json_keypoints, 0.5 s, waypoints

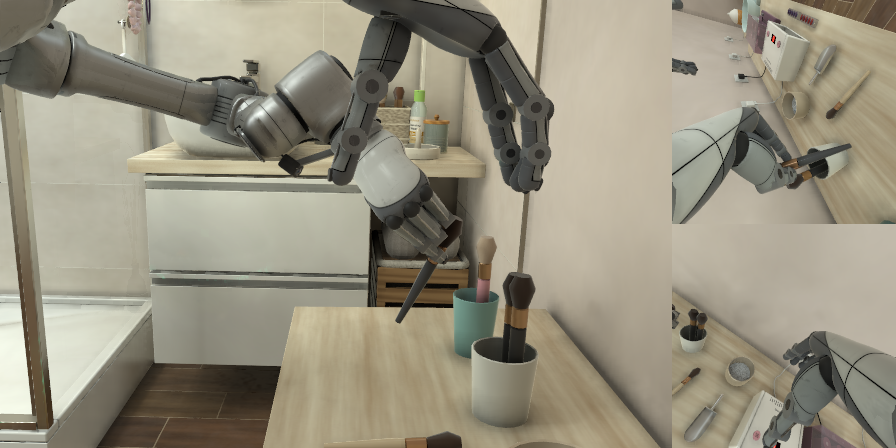R 640 -180 348, 0 0 -100, 100 0 0, 104, tips 9 -10 133, 25 112 135, 7 113 135, -11 113 131. L 690 97 211, 64 28 -72, -21 96 18, 4, tips 16 -33 134, 18 -59 136, 7 -48 68, -11 -47 61. Camera 582 -620 412, -1 97 -23, 100 2 2
{"right": {"points": [640.1, -180.1, 468.5, 578.0, -180.2, 348.6, 701.7, -180.2, 348.3], "thumb": [8.8, -9.9, 133.1], "index": [24.9, 112.2, 134.9], "middle": [6.5, 112.7, 135.3], "ring": [-11.4, 113.1, 131.3]}, "left": {"points": [612.6, 63.2, 297.0, 687.0, 108.1, 213.4, 692.1, 85.1, 209.0], "thumb": [15.7, -33.4, 134.4], "index": [18.0, -58.6, 135.6], "middle": [7.1, -48.4, 68.1], "ring": [-11.2, -46.9, 60.5]}}

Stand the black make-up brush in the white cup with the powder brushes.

{"right": {"points": [639.9, -180.0, 468.5, 578.0, -180.1, 348.5, 701.7, -180.1, 348.4]}, "left": {"points": [599.9, 63.7, 270.1, 707.5, 85.3, 220.6, 707.4, 65.9, 215.9], "thumb": [16.6, -45.4, 131.3], "index": [19.7, -47.1, 131.2], "middle": [7.1, -48.1, 67.9], "ring": [-11.1, -47.0, 60.5]}}
